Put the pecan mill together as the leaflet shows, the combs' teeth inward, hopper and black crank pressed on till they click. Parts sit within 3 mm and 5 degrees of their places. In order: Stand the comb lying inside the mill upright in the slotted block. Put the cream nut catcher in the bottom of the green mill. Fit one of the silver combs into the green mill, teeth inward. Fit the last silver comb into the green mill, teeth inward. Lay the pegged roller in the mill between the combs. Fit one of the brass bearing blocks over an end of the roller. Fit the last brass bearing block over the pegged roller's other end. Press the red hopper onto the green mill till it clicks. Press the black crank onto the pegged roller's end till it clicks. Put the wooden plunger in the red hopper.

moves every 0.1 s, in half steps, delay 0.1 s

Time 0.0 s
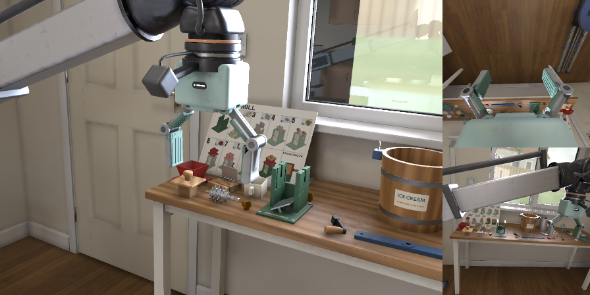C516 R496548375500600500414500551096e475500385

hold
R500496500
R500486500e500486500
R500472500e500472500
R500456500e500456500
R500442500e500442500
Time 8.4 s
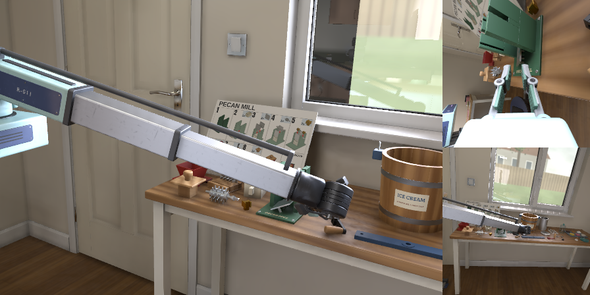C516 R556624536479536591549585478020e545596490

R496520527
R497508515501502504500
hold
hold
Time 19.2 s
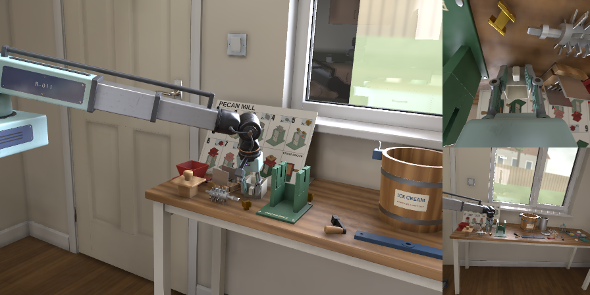C516 R527632580509597524407500536034e498571564

hold
R500500500500500500472
hold
hold
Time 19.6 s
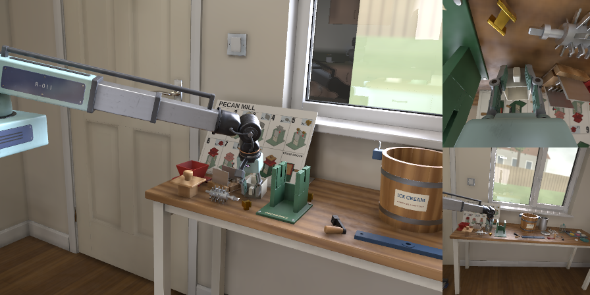C516 R528632580509597524407500536030e498572564

hold
hold
hold
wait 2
R495478494
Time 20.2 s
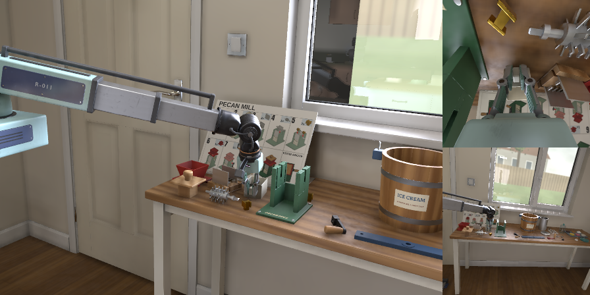C516 R528632580509597524407500536013e498572564

R488458482500502500500
R471450451500504500500
R454454421500506500500
R444462399500508500500
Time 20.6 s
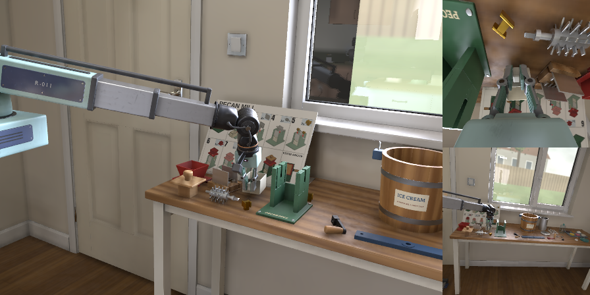C516 R524625574510597524408500538013e494565559

R441464389500508500500
R457470383500510500500
R480478380500510500500
R519494384500510500500
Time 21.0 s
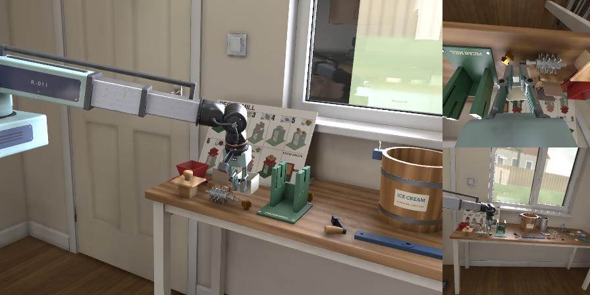C516 R516620554511597523410500543013e485561542

R557508395500510500500
R585520411500510500500
R597526426500510500500
R588526444499508498500
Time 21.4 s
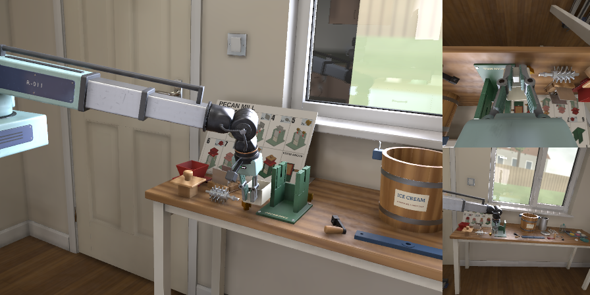C516 R527622538512597523412500548013e496563528

R569522462499506498500
R545520482
R524518498500502500500
R512514506
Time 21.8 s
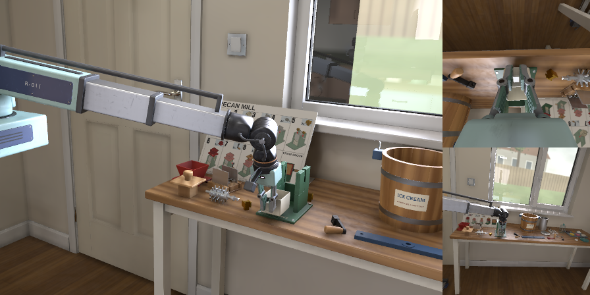C516 R537626534513597522414500550013e505566524

hold
hold
hold
R502500506
R507500512
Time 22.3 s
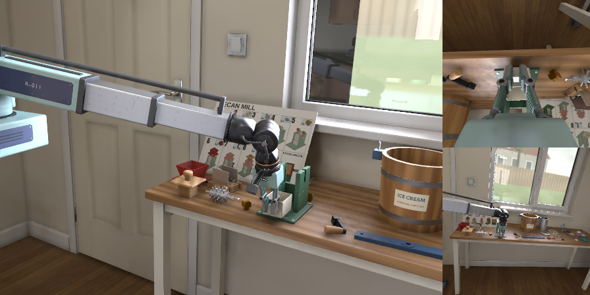C516 R538627534513597522414500551013e506567525

R512502521
R517502527
R523504538
R528508547
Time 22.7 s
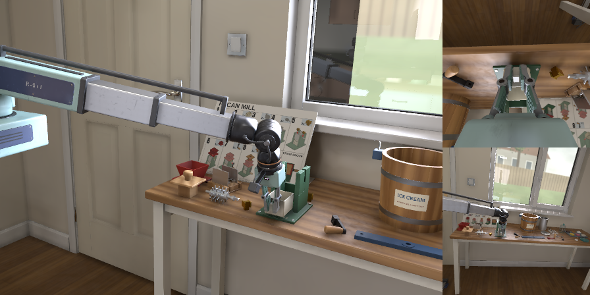C516 R540627539513597522414500551013e508568529

R531510554
R532512556
R533508553
R530506550
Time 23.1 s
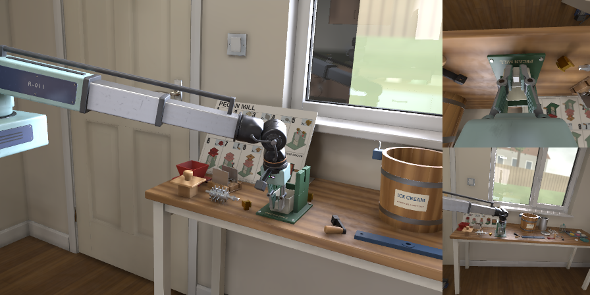C516 R546629548513597522414500551013e514569537

R524504540
R517504527
R508502517
R503500507
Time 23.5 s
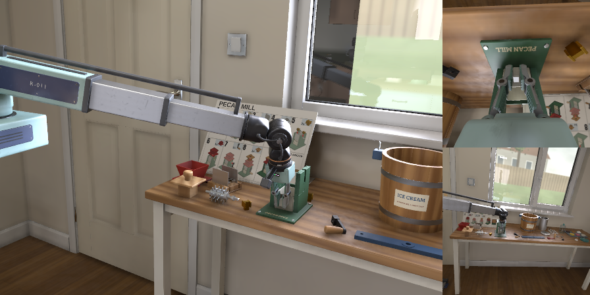C516 R549630553513597522414500551013e517570542

hold
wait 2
R500500500500500500510
R500500500500500500509
hold
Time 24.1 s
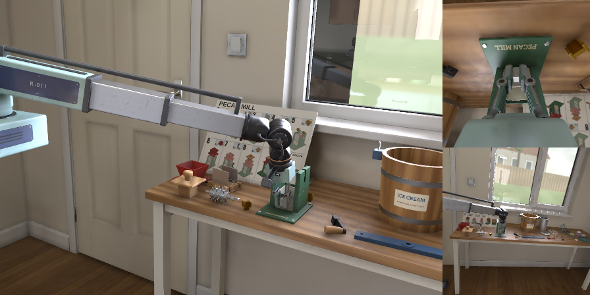C516 R549630554513597522414500551014e517570542

hold
hold
hold
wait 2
R497472493
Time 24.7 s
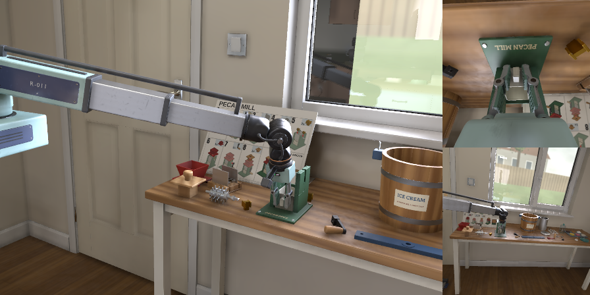C516 R549630554513597522414500551022e517570542

R490444488
R480418485499496498500
R464412491496488498500
R435432512492472496500
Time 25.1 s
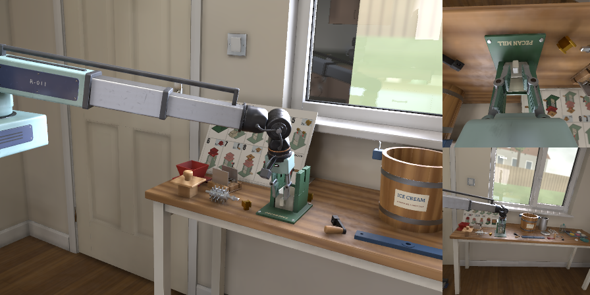C516 R546619552513597522413501549022e514560540

R408454536486456496500
R395476564483442495500
R400486583481434495500
R418492602482428497500
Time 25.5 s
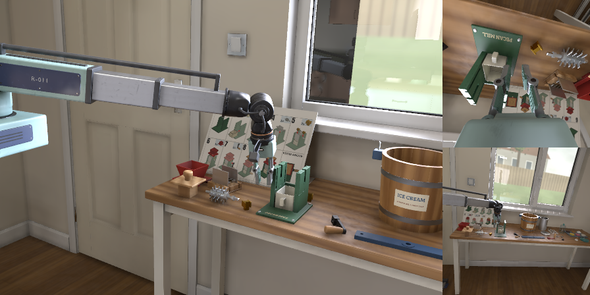C516 R530613560510598517402507521022e500554551

R435496614482426497500
R447500622483426498500
R454502627484426500500
R458502629484426503500
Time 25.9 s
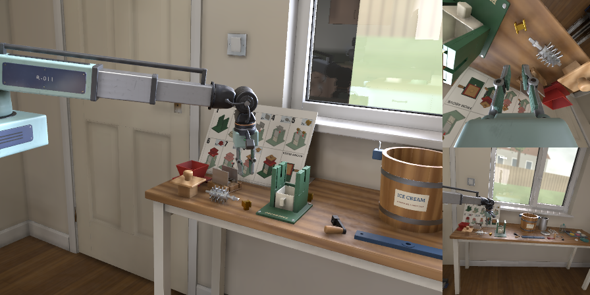C516 R520612580506599510403508477022e492553571

R458502629484426503500
R458502626485428504500
R462504618488432504500
R472508592493448503500
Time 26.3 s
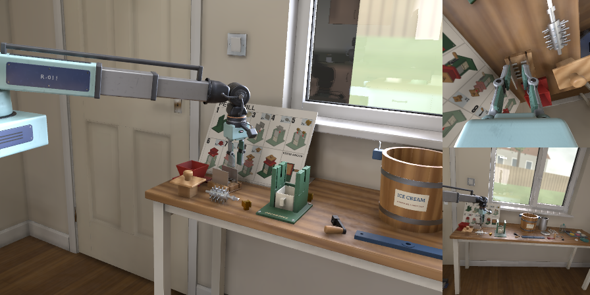C516 R513613602501600502421502438022e489553593

R481514562495466504500
R490512532498482501500
hold
R498502504500498500500
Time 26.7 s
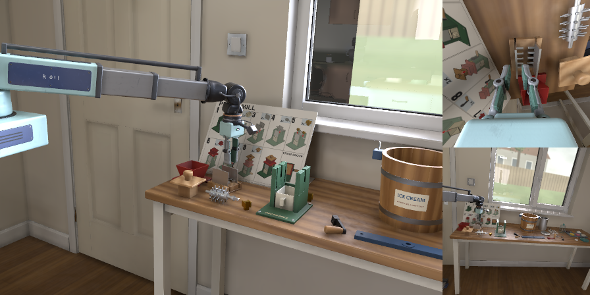C516 R511614609500600500432500427022e487555601

hold
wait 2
R500522500
R500544500
R500552500
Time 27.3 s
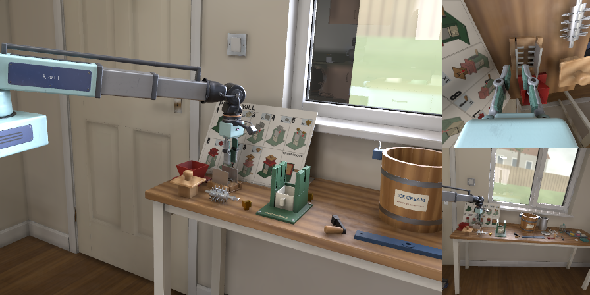C516 R511616610500600500432500427022e487557602

R500544500
R500524500
R500512500
hold
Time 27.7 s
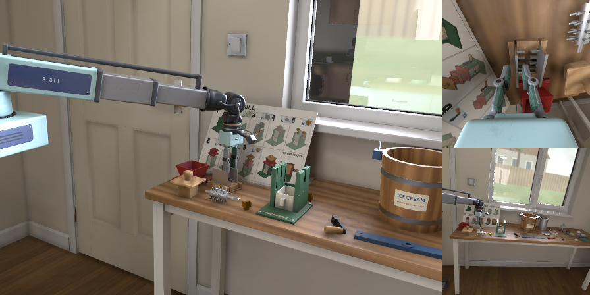C516 R511623610500600500432500427022e488562602

R497502500500502500478
hold
R500500500
hold
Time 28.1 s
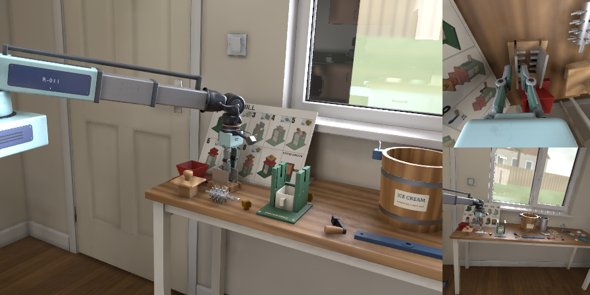C516 R511623610500600500431500427003e487562602

hold
R500500500
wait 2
R500474500
R503448497
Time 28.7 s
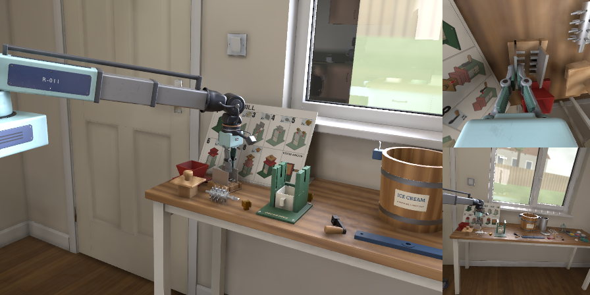C516 R511622610500600500431500427003e487562602

R523426487500498500500
R544420472500496500500
R570422456500494500500
R587422448500494500500
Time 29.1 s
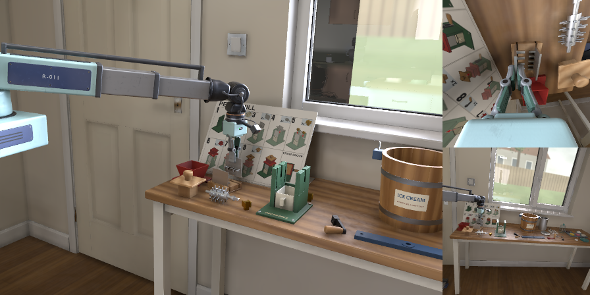C516 R517610606500600500433500426003e493551598

R597424442500494500500
R600422439500494500500
R602424438500492500500
R601422437500492500500
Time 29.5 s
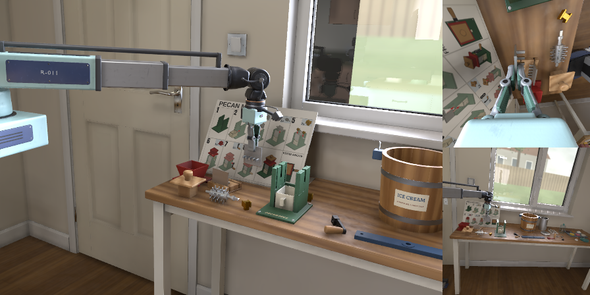C516 R533597596500600500435500424003e509539590

R602424435500492500500
R602430433499492498500
R601448428499488498500
R596468425499484498500
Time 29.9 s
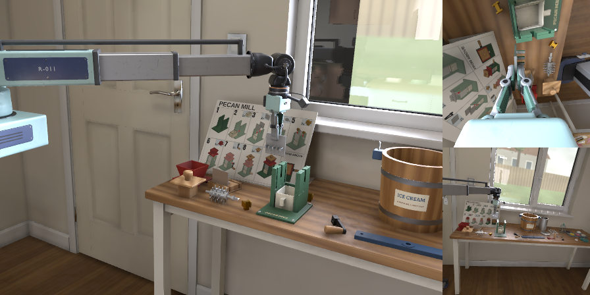C516 R551585585500600500440500420003e526529581

R576500431500480500500
R551522446500482500500
R526534469500488500500
R510534484
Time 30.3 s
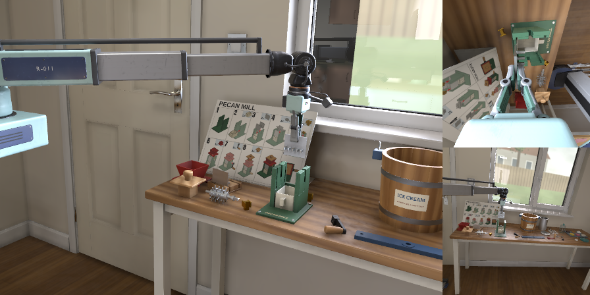C516 R561587575500600500448500415003e536530572

hold
hold
R500502500
hold
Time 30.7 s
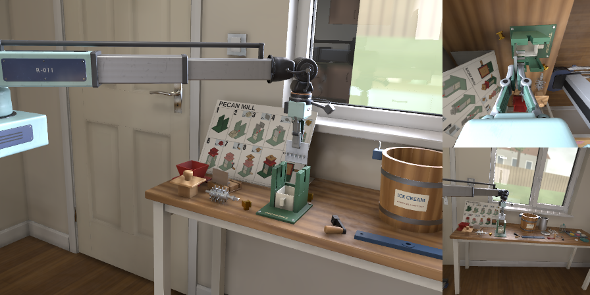C516 R561590574500600500448500414003e536533571

hold
R498504501
R498510501
R498516501
R500518500
hold
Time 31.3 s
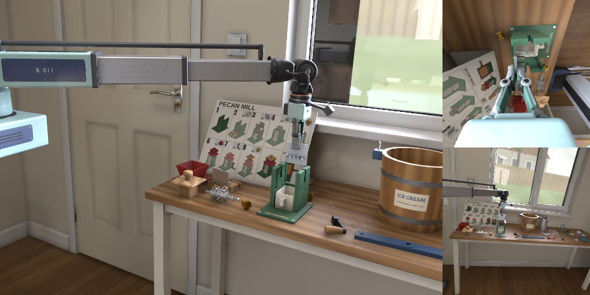C516 R561591574500600500448500414003e536535572

hold
R500502500
hold
hold
R500518500
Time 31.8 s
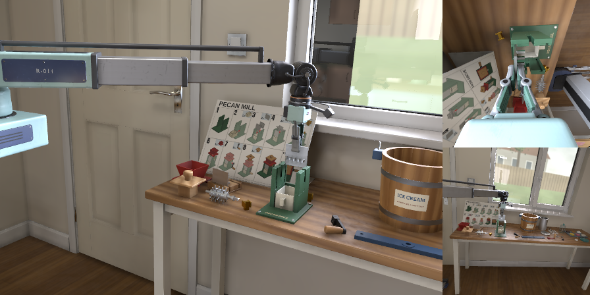C516 R561593574500600500448500414003e536536572

R500536500
R500552500
R500556500
R500556500
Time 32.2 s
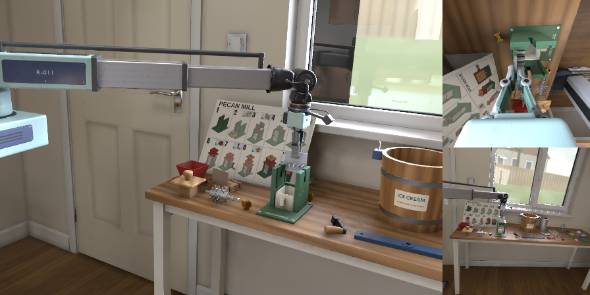C516 R561600574500600500448500414003e536542572

R500552500
R500542500
R500528500
hold
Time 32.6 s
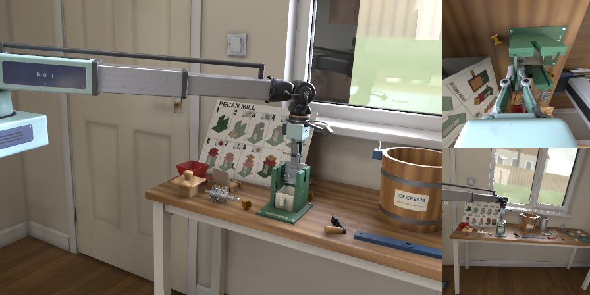C516 R561607574500600500448500414003e536549572

hold
R500502500
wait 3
R500502500500498500510
R500502500500498500508
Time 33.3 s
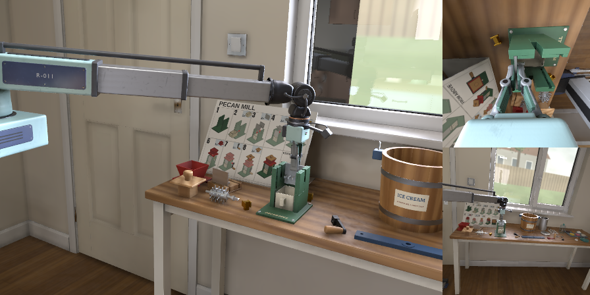C516 R561608574500600500448500414003e536550572

hold
hold
hold
hold
R498470501
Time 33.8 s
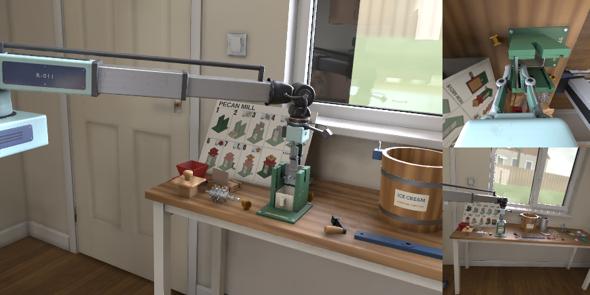C516 R561608574500600500449500414014e536550572

R493444503500502500500
R464434516500504500500
R431444530500508500508
R402466544500510500500
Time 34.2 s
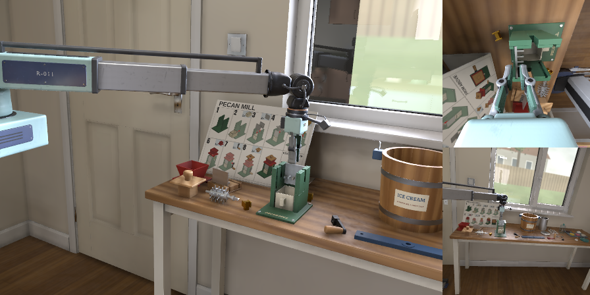C516 R556599577500600500448500415014e532542573

R385484549500512500500
R379498554500512500500
R378508555500514500500
R379520554500514500500
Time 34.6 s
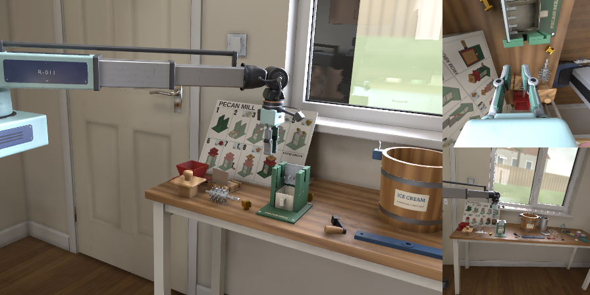C516 R537598585500600500441500419022e512540581

R381532553500512500500
R384544550501512502500
R388552549501512502500
R396556546501512502500
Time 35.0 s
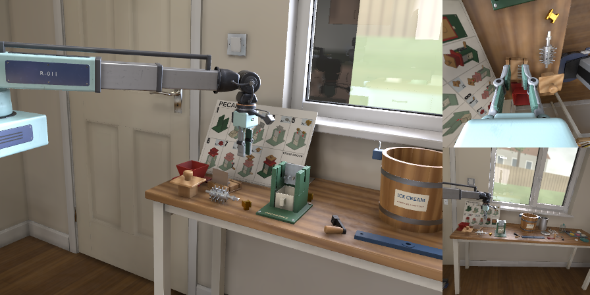C516 R517604594500600500436500424022e493546588

R403556542500510500500
R427550531
R454540519500504500500
R479526509
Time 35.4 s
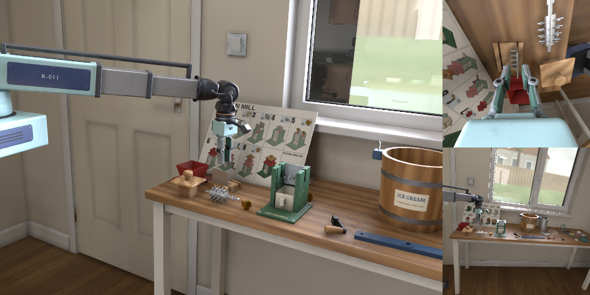C516 R503613600500600500432500427022e479553593

hold
hold
R498500501
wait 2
R500522500
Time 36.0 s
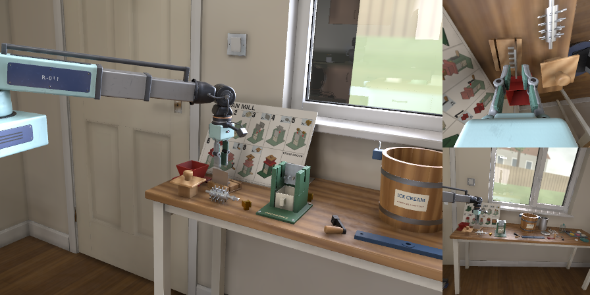C516 R502614600500600500432500427022e479554593

R498544501
R498552501
R498542501
R500524500500502500500
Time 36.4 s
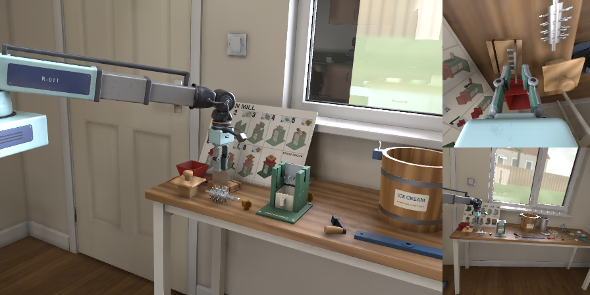C516 R502621601500600500432500427022e479560593

R500512500
hold
R500502500500500500478
R500500500
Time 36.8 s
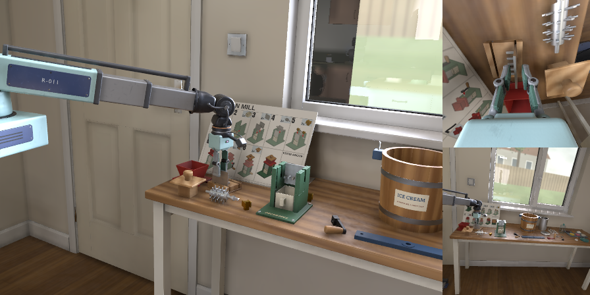C516 R502623601500600500431500427022e479562593

hold
hold
hold
hold
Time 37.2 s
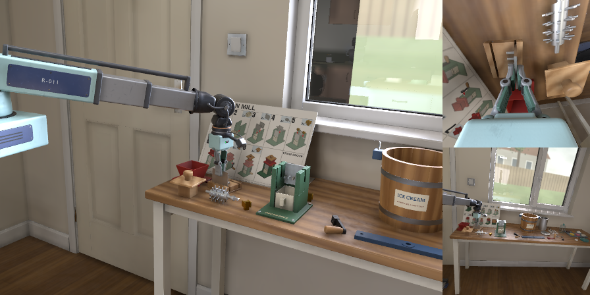C516 R502623601500600500431500427003e479562593

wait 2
R500474500
R503448497
R519428485500498500500
R537422470500494500500
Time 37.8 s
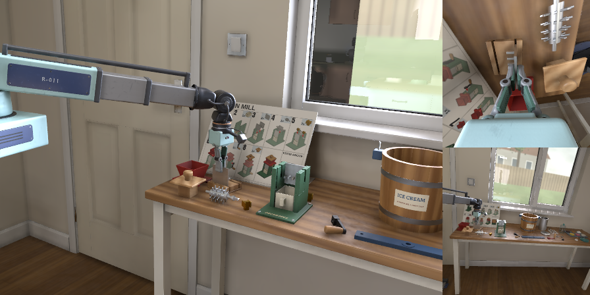C516 R503616600500600500431500427003e479556593

R561420451500492500500
R576420438500490500500
R584420429500490500500
R589420428500490500500
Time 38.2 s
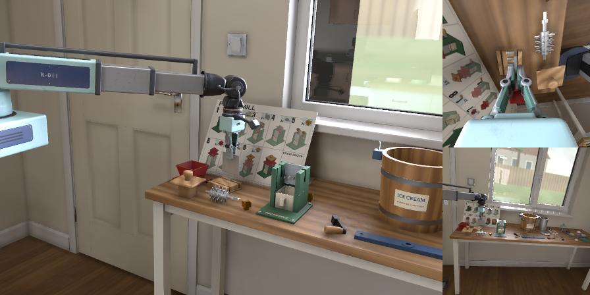C516 R514603591500600500435500424003e490545585

R590424427500490500500
R592428426500488500500
R596440422500488500500
R599452419500488500500
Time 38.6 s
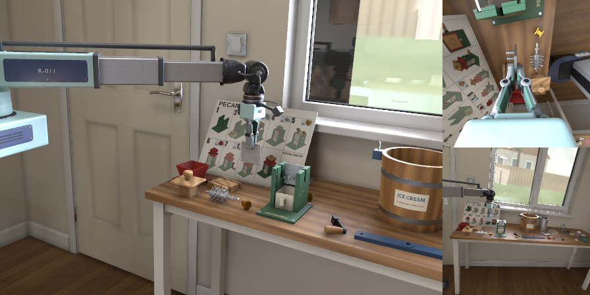C516 R530591578500600501441500420003e505534574

R603468414499488498500
R601482415499486498500
R589494425499488498500
R572504442500492500500
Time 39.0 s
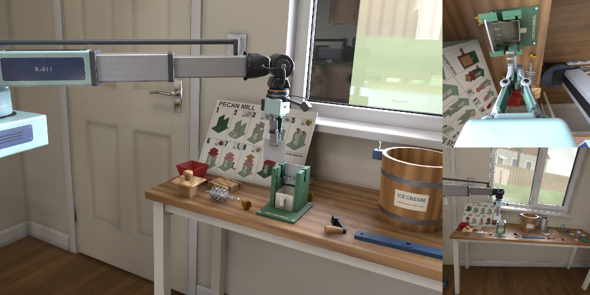C516 R547587564500600500447500415003e522530562

R544512465
R522520482500498500500
hold
R502510499
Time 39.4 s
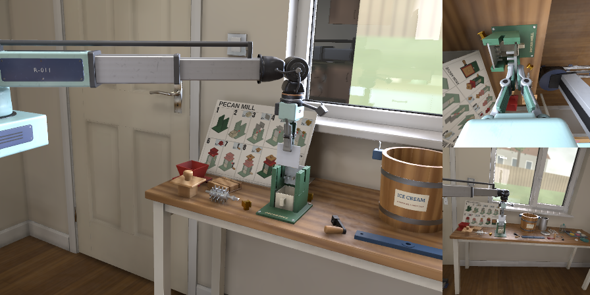C516 R552589560500600500448500414003e528533558

R500502500
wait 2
R498504501
R498510501
R500514500
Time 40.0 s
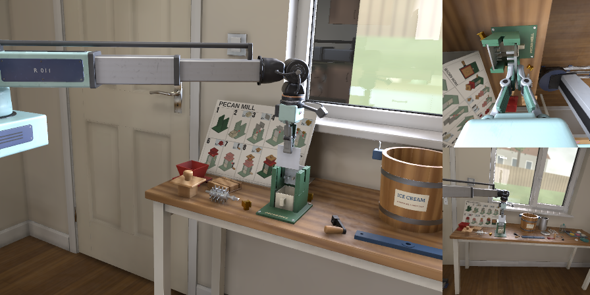C516 R552590560500600500448500414003e527534558

R500516500
R500512500
hold
hold
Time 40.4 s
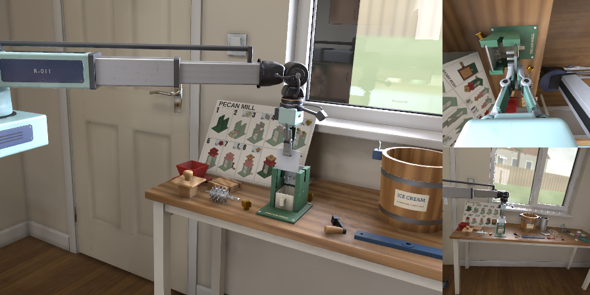C516 R552592560500600500448500414003e527535558

hold
R500518500
R500536500
R500552500
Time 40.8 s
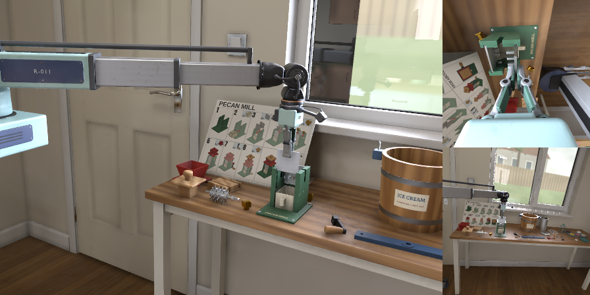C516 R552595560500600500448500414003e527538558

R500556500
R500556500
R500554500
R500542500
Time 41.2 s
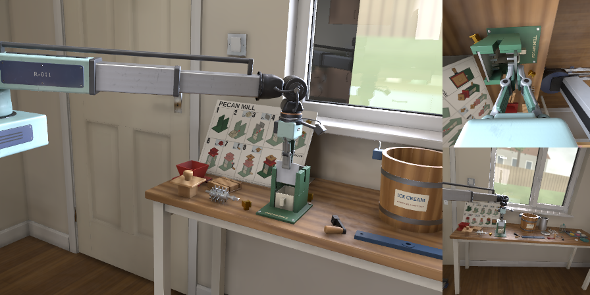C516 R552604560500600500448500414003e527546558

R500528500
hold
hold
hold
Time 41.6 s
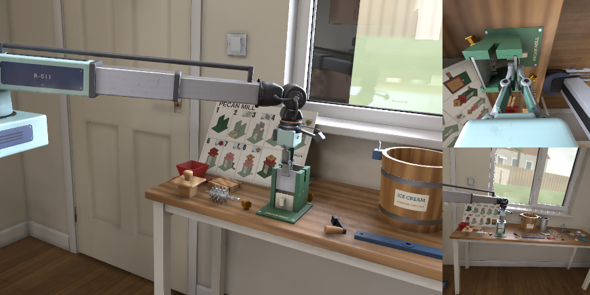C516 R552608560500600500448500414003e527549558

hold
R500500500500500500510
R500500500500500500508
hold
hold
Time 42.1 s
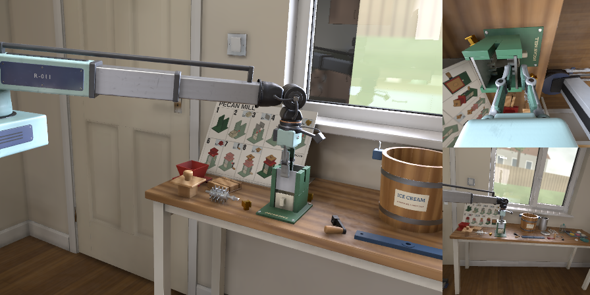C516 R552608560500600500448500414014e527549558

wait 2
R500476500
R496450501
R474436503
R448442509500500500514
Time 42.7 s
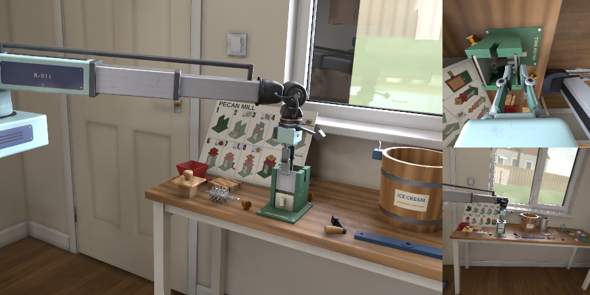C516 R552603560500600500448500414014e526544558

R416462514
R396486517
R389512518
R391536518
